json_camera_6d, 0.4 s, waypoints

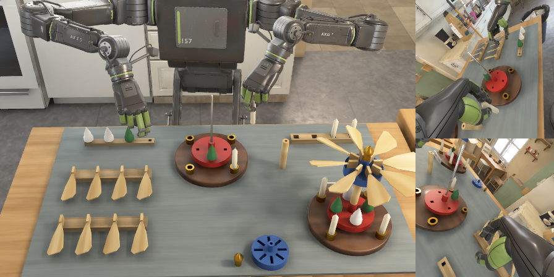R -187 -31 1368, 0 77 64, 44 58 -69, 32, tips 15 23 124, 24 70 125, 6 70 125, -10 40 66, -22 39 60. L 128 -95 1391, 0 74 67, 69 -48 54, 5, tips 15 -36 124, 25 -56 126, 6 -58 125, -10 -41 57, -22 -41 51. Base. Camera 1008, 0 -75 -66
{"right": {"position": [-0.187, -0.031, 1.368], "rotation": [0.899, -0.279, 0.337, 0.438, 0.576, -0.690], "gripper": 0.032, "thumb": [0.015, 0.023, 0.124], "index": [0.024, 0.070, 0.125], "middle": [0.006, 0.070, 0.125], "ring": [-0.010, 0.040, 0.066], "little": [-0.022, 0.039, 0.060]}, "left": {"position": [0.128, -0.095, 1.391], "rotation": [-0.723, -0.464, 0.512, 0.691, -0.481, 0.540], "gripper": 0.005, "thumb": [0.015, -0.036, 0.124], "index": [0.025, -0.056, 0.126], "middle": [0.006, -0.058, 0.125], "ring": [-0.010, -0.041, 0.057], "little": [-0.022, -0.041, 0.051]}, "base": [0.000, 0.000, 0.000]}

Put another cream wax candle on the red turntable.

{"right": {"position": [-0.277, -0.050, 1.420], "rotation": [0.953, -0.202, 0.227, 0.304, 0.628, -0.716], "gripper": 0.033, "thumb": [0.015, 0.023, 0.124], "index": [0.024, 0.070, 0.125], "middle": [0.006, 0.071, 0.125], "ring": [-0.010, 0.040, 0.066], "little": [-0.021, 0.039, 0.059]}, "left": {"position": [0.068, -0.069, 1.406], "rotation": [-0.724, -0.464, 0.510, 0.690, -0.479, 0.543], "gripper": 0.000, "thumb": [0.017, -0.048, 0.120], "index": [0.022, -0.048, 0.123], "middle": [0.006, -0.054, 0.123], "ring": [-0.010, -0.043, 0.056], "little": [-0.022, -0.042, 0.050]}, "base": [0.000, 0.000, 0.000]}
